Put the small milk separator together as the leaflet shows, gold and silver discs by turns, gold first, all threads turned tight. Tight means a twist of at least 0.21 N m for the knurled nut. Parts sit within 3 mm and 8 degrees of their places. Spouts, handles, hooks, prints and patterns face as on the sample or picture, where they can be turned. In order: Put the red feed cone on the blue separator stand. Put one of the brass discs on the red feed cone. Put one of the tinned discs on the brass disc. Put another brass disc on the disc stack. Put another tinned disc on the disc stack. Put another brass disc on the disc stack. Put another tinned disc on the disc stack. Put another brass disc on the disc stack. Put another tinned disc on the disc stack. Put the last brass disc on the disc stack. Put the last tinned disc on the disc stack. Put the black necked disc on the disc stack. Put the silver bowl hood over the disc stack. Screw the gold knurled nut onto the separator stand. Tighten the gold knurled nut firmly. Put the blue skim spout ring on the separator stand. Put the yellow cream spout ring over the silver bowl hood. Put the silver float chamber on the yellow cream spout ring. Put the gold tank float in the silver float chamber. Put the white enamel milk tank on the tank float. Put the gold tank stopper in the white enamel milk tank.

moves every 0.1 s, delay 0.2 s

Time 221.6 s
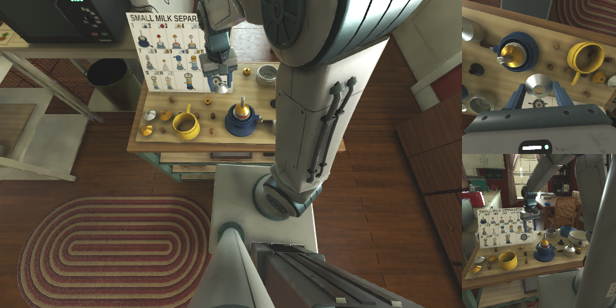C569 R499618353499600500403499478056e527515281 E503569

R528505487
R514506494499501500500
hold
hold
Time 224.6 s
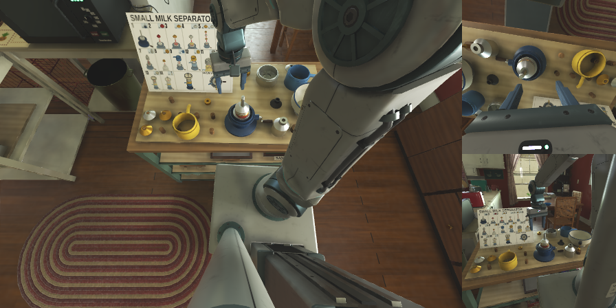C569 R495612348500600500403500476069e529514277 E503569

R445514506500492500500
R447519505500492501500
R448522504500492501500
R450525504500492501500e463517517
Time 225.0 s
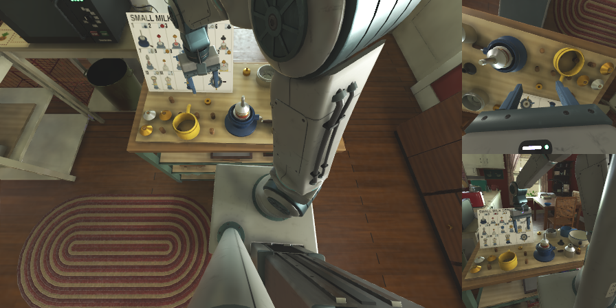C569 R469618350500600500407500464069e516519285 E503569

R451527504500492500500
R452529504501492500500
R453531505501492501500
R455533504500492501500
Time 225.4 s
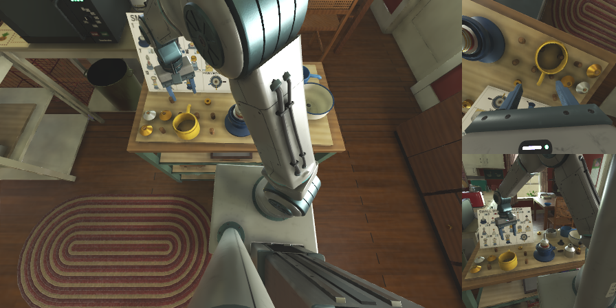C569 R449630352501600500412501453069e500527292 E503569

R456535504500492500500
R458537504500492500500
R462538503501492501500
R472535503501495501500
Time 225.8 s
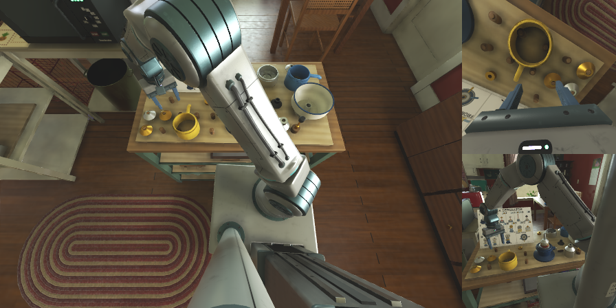C569 R433643353501600500417501444069e486539300 E503569

R482528502
R491516501
hold
hold
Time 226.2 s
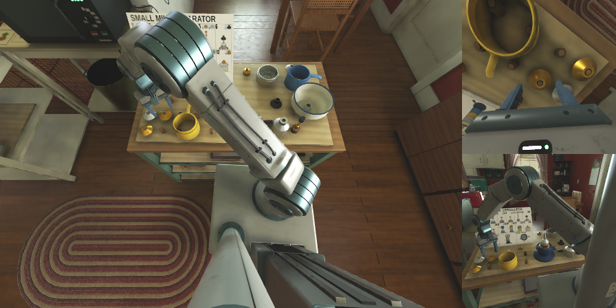C569 R424655354500600500419500441069e479549303 E503569

hold
hold
R501508500
R502516499500499500500
R501519499
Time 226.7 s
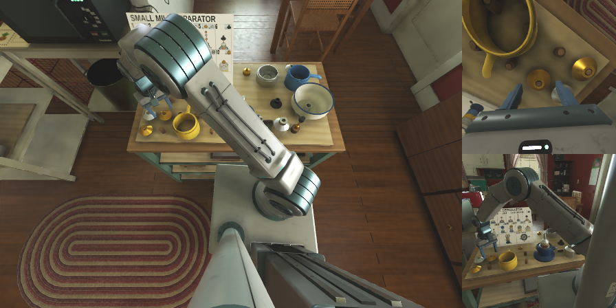C569 R424655354500600500419500441069e478549304 E503569

R501515500
R500509500
R500505500
hold
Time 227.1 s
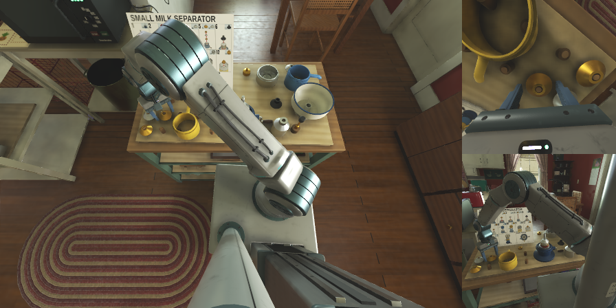C569 R424662354500600500420500440069e477552305 E503569

hold
R500500500499500500483
hold
hold
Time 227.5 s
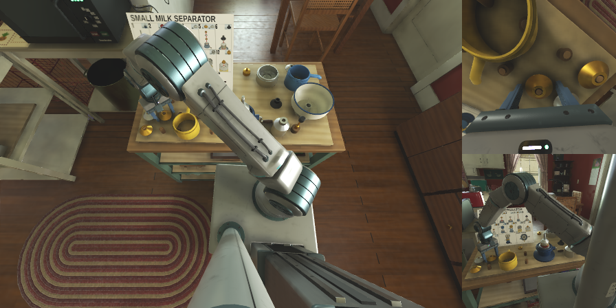C569 R424663354500600500420500440057e477552305 E503569

R501500500
R501500500500500500495
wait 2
R501485500
R504471500
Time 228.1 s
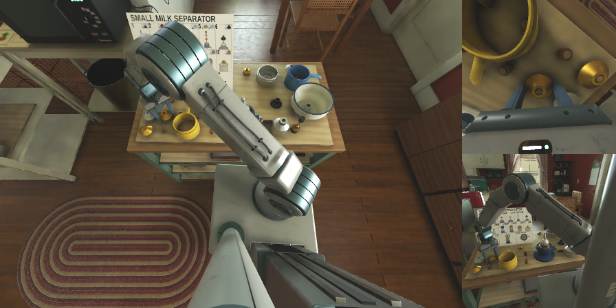C569 R424663354500600500420500440056e477552306 E503569

R515460499501503500500
R529460498500505500500
R539461497500507500500
R545466496500508500500e530468483
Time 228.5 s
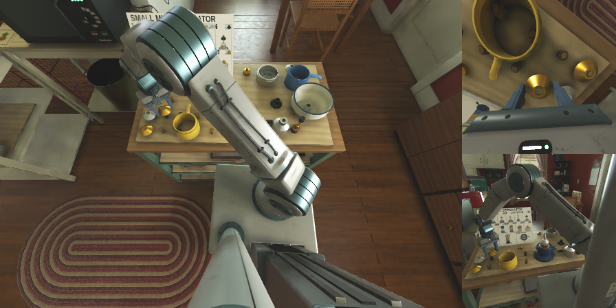C569 R430648354500600500418500443056e484542302 E503569

R548470495500508500500
R549473495499508500500
R551474496499509499500
R550476496499509499500
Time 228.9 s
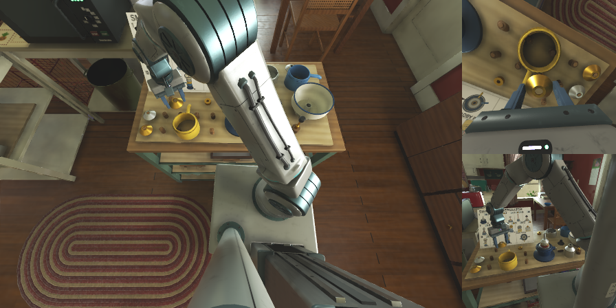C569 R449635352499600500412499453056e498529295 E503569

R551477496500509499500
R552479495500509500500
R553480495500509500500
R552481495500508500500
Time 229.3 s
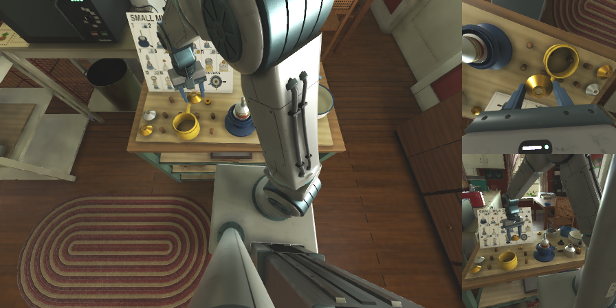C569 R473625350499600500406500466056e512520287 E503569

R553482496499508499500
R553484496499509499500
R554488496500509500500
R552492495500508500500
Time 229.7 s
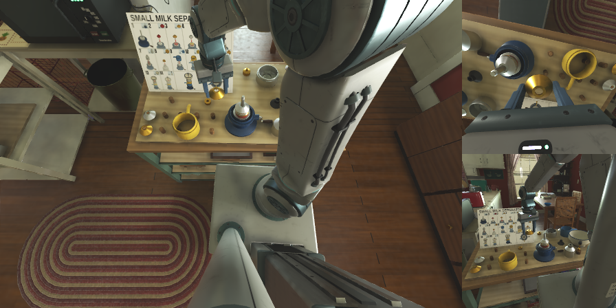C569 R493618349500600500403500476056e526515280 E503569

R542499496500505499500
R528506497
R514506499
R505502500500500500500
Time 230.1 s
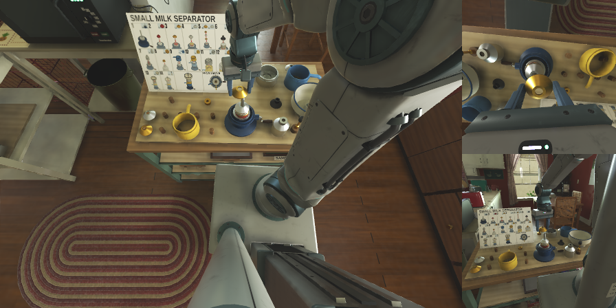C569 R510617347500600500401500484056e533514275 E503569

hold
hold
hold
R500512500
R500524499
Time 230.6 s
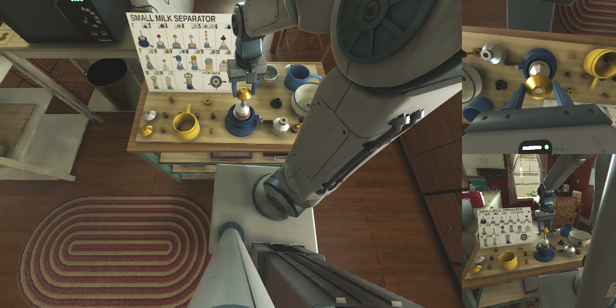C569 R512618347500600500401500484056e534514275 E503569

R499531499
R499530500
R500529500
R501525500
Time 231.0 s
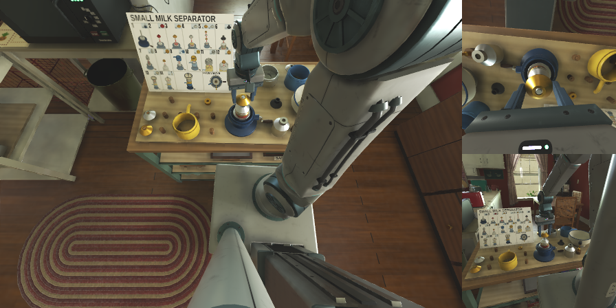C569 R511629347500600500401500484056e529515281 E503569

R501516500e489504509
R500507500500501500513
hold
hold
